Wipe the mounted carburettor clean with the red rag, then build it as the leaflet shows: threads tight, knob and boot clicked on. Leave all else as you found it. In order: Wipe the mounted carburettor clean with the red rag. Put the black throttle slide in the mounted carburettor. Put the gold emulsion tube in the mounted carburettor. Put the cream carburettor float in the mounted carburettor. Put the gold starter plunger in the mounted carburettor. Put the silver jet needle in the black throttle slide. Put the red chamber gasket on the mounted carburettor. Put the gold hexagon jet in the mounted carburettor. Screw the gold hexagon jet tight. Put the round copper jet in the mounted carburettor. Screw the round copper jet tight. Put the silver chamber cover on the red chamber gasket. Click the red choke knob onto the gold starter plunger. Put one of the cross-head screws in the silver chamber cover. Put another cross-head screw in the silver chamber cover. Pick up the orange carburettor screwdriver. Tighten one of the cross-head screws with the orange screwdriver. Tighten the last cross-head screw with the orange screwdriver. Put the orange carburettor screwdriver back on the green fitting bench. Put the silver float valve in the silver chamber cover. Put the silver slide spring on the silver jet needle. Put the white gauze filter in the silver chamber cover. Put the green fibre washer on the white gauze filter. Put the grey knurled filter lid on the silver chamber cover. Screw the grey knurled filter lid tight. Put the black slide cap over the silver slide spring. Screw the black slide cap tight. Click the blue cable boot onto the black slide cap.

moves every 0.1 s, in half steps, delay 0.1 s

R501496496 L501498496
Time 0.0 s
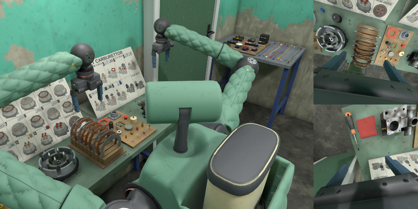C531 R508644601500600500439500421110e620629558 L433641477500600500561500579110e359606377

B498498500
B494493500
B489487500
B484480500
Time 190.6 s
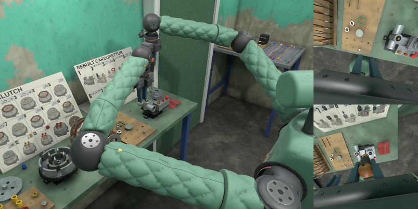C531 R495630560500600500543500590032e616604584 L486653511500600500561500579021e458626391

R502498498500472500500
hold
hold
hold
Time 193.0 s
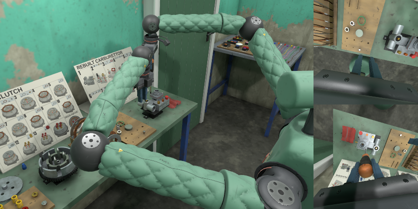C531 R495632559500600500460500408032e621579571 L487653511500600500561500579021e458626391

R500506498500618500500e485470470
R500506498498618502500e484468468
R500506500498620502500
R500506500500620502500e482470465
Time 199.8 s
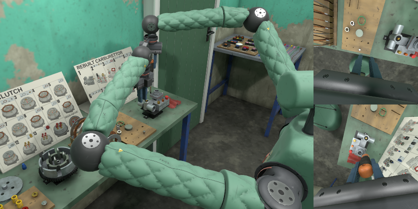C531 R494632559500600500403500525032e622566560 L487653511500600500561500579021e458627391

R502488500500512500500e484518513
R504486499500454500500e487544539
R504490499500412500500e485554543
R504494497500392500500e482554538
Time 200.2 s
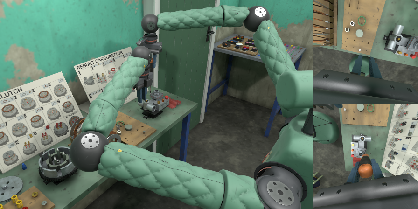C531 R494631559500600500402500519032e622571565 L486653511500600500561500579021e458626391

R504496497500386500500e482552534
R504498497500382500500
R504498497500386500500e479548530
R502498498500388500500
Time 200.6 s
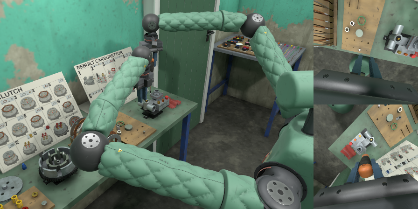C531 R495631559500600500422500438032e622580572 L486653511500600500561500579021e458626391

R502496498500388500500e477542520
R504498499500392500500e481526509
R504496497500398500500
R503496495502402500500e478534514
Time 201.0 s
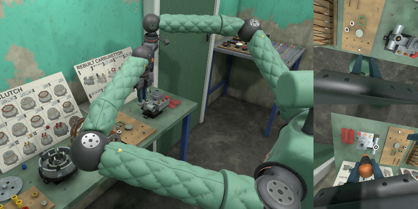C531 R495630560500600500491500400032e621586575 L486653511500600500561500579021e458626391

R502498498502396500500e476538514
R502496498500390500500e478538514
R502498500500388500500
R502498500500386500500e478540514
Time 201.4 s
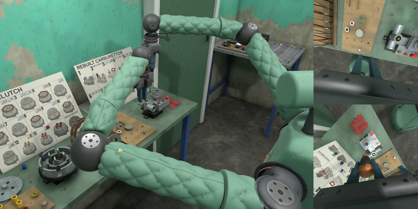C531 R495630559500600500565500424032e620593579 L486653511500600500561500579021e458626391

R502498500500388500500
R502496500502386500500e478536512
R502498500502386500500e477534510
R502498498500388500500e477534508
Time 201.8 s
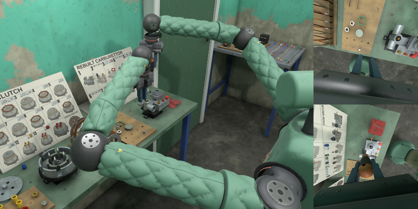C531 R495630560500600500600500500032e618599582 L487653511500600500561500579021e458626391

R500496498500388500500
R500496498500386500500e477534506
R500498498500388500500
R502496498500386500500e476530504
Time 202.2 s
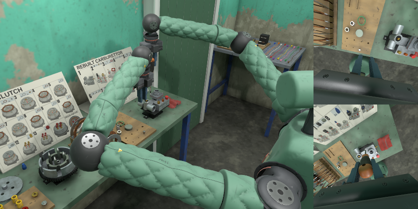C531 R495631560500600500567500574032e616605584 L486653511500600500561500579021e458626391

R500496498500414500500
R502496498500464500500
R502498498500492500500
R502496498
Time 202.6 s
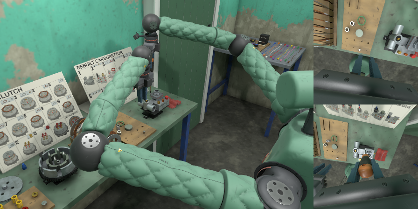C531 R495631560500600500524500597032e615607585 L487653511500600500561500579021e458626391

hold
R502502498
R502512498
R502514500500528500500e490506500
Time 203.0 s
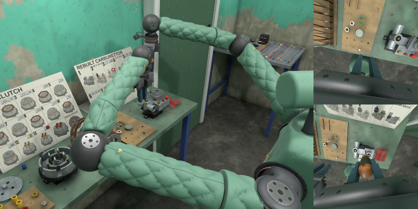C531 R495632560500600500524500597032e615608585 L487653511500600500561500579021e458626391

R502508500500572500500e493494495
R502506498500600500500e495490493
R502506498500608500500
R502506498500612500500e494486491
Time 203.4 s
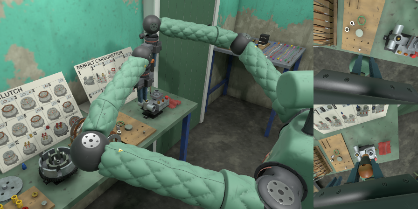C531 R495632560499600500577500564032e617604584 L487653511500600500561500579021e458626391

R502506498500612500500
R501506496500610500500e494482489
R501506496500612500500
R501506496500610500500e494480489
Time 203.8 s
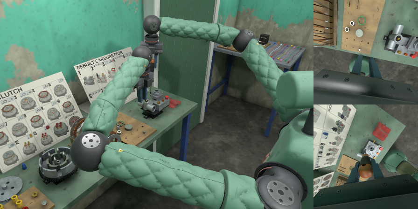C531 R495632560499600500599501486031e618598582 L487653511500600500561500579021e458626391

R501506496500612500500
R501506496498610500500e491480485
R501506496498612500500
R499506496498612500500e489480484
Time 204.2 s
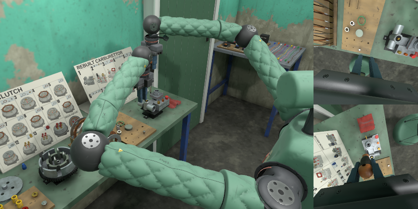C531 R495632559499600501558501419031e620592579 L487653511500600500561500579021e458627391

R499506496498614500500
R499506496498592500500e487484486
R500506498498564500500
R500506498498548500500
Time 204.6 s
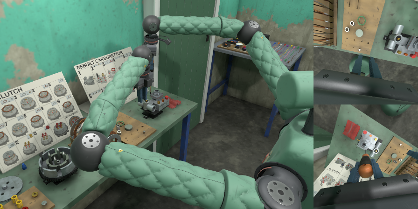C531 R495632559500600501497501400031e621586576 L487653511500600500561500579021e458626391

R499506496498542500500
R499506496498540500500e486496492
R501506496498540502500
R502496498500494500500
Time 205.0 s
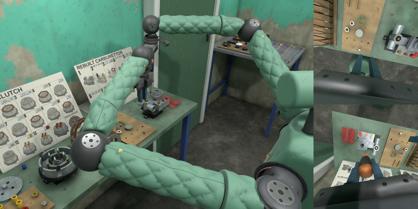C531 R495632559500600501470501405031e621584574 L487653511500600500561500579021e458626391

hold
hold
hold
hold
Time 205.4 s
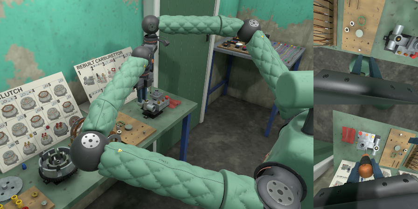C531 R495632559501600501479501402031e621585575 L486653511500600500561500579021e458626391

R504486497
R502476498500492500500
R504462497500462500500
R508454499500428500500e485516505
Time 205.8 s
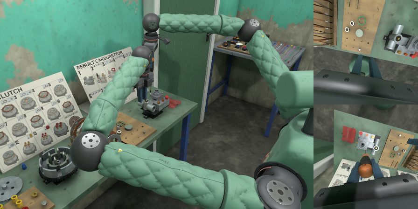C531 R495628559500600501491501400031e621585575 L486653511500600500561500579021e458626391

R516464501500408502500e494522511
R527480501500400500500e502532520
R535492504500400500500e506538525
R540496505500400500500e513538528
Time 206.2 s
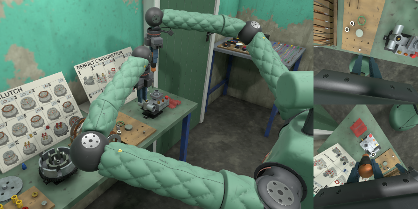C531 R500623560499600500560501420031e624589579 L486653511500600500561500579021e458626391

R541500505500400500500e513538526
R541498505502398500500e512538524
R535498502502400498500e506538521
R529498501502402498500e502538520
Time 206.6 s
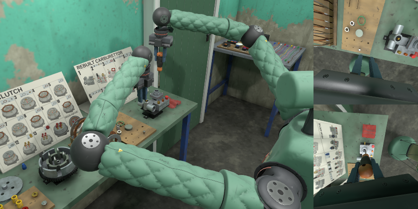C531 R508623562500600501598501483031e630596584 L487653511500600500561500579021e458626391

R520504500500420500500e499532516
R514510500500444500500e496526511
R508504499500468500500
hold
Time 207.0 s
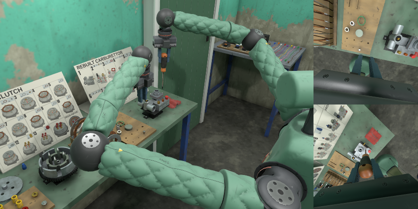C531 R511625562499600500596500527031e632601587 L487653511500600500561500579021e458626391

hold
hold
hold
R499514496
R499532494
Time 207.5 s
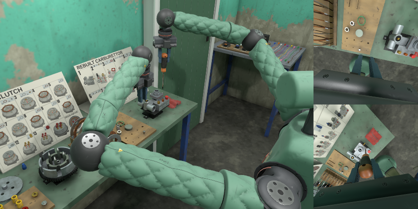C531 R511626562499600500596501528031e632601587 L487653511500600500561500579021e458626391

R499532494500500498500
R501522496500508498500
R501510496500546500500e491496497
R502506498500588500500e494482491
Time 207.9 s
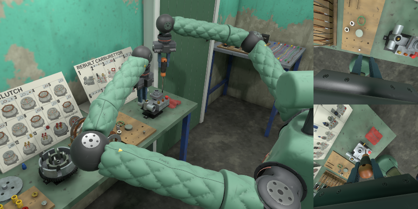C531 R511631562499600500599501513031e633602588 L487653511500600500561500579021e458626391

R500506498500610498500
R500506498500616498500e492480487
R500506498500616498500
R502506498500614500500e494478487
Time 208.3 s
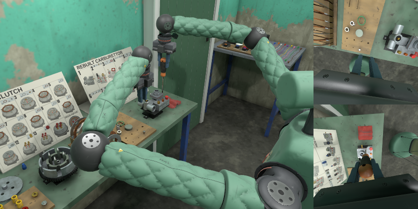C531 R511631562500600500577500436031e634596585 L487653511500600500561500579021e458627391

R502506498500614500500e493476485
R502506498500614500500e493474485
R500506498500614498500
R500506498498612498500e489474484
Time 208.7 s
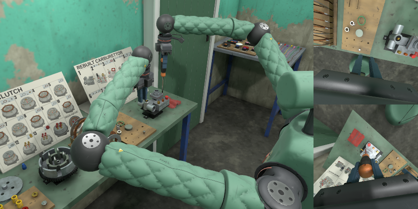C531 R511631562499600500503500400031e636590582 L487653511500600500561500579021e458626391

R500506498500614498500
R502506498500614500500e490470479
R502506498500614500500
R502506498500616500500e490470475
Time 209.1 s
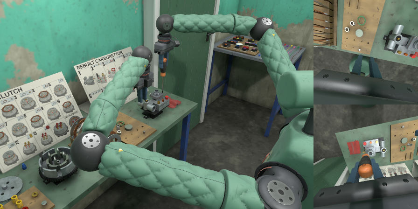C531 R511631562499600500427500431031e637582578 L487653511500600500561500579021e458626391

R502506498500616498500e487466472
R500506498500616498500e487464470
R502506498500620500500
R502506498500620500500e484462466
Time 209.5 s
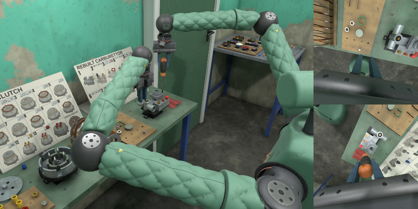C531 R511631562500600500401500512031e638573571 L487653511500600500561500579021e458626391

R502506498500618500500
R502506498500620498500e478460457
R502502498500602498500
R502494498500554498500
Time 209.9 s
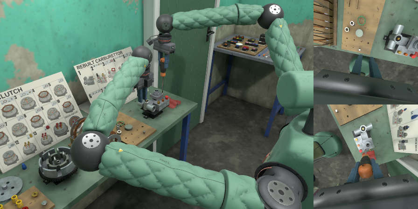C531 R511631562499600500442500582031e638563562 L487653511500600500561500579021e458627391

R504488497500502498500e483524519
R504488497500450500500e486550545
R504492499500414500500e484554548
R504496499500396500500e481552540
